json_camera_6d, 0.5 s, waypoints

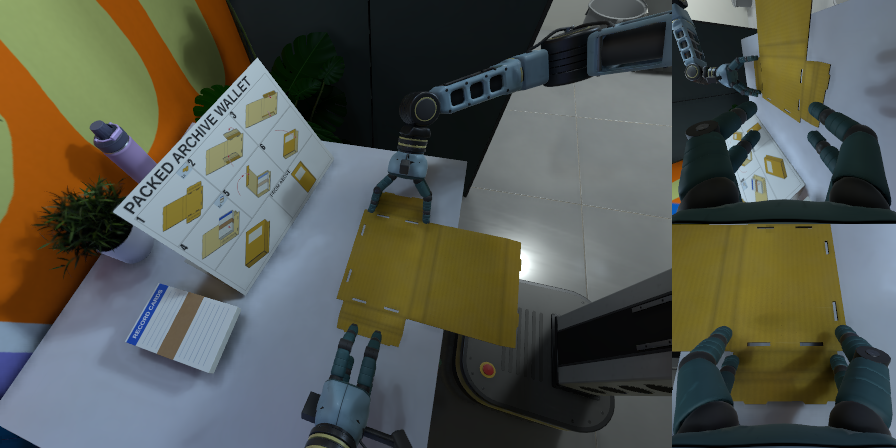R 147 -32 709, -11 93 36, -95 -21 25, 107, tips 19 -62 131, 19 61 131, -19 63 131, -19 -62 131. L 41 203 485, 32 -43 84, -6 88 47, 53, tips 19 33 131, 19 -36 132, -19 -36 132, -19 36 132. Base. Camera 644, -13 -48 -87
{"right": {"position": [0.147, -0.032, 0.709], "rotation": [-0.308, 0.315, -0.898, -0.946, -0.207, 0.251], "gripper": 0.107, "thumb": [0.019, -0.062, 0.131], "index": [0.019, 0.061, 0.131], "middle": [-0.019, 0.063, 0.131], "ring": [-0.019, -0.062, 0.131]}, "left": {"position": [0.041, 0.203, 0.485], "rotation": [0.946, 0.203, -0.253, -0.061, 0.878, 0.474], "gripper": 0.053, "thumb": [0.019, 0.033, 0.131], "index": [0.019, -0.036, 0.132], "middle": [-0.019, -0.036, 0.132], "ring": [-0.019, 0.036, 0.132]}, "base": [0.000, 0.000, 0.000]}

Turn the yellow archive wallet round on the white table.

{"right": {"position": [0.147, -0.028, 0.712], "rotation": [-0.302, 0.313, -0.901, -0.948, -0.202, 0.247], "gripper": 0.108, "thumb": [0.019, -0.062, 0.131], "index": [0.019, 0.062, 0.131], "middle": [-0.019, 0.065, 0.131], "ring": [-0.019, -0.057, 0.133]}, "left": {"position": [0.039, 0.202, 0.486], "rotation": [0.946, 0.202, -0.254, -0.061, 0.879, 0.473], "gripper": 0.024, "thumb": [0.019, 0.018, 0.128], "index": [0.019, -0.015, 0.128], "middle": [-0.019, -0.015, 0.128], "ring": [-0.019, 0.015, 0.128]}, "base": [0.000, 0.000, 0.000]}
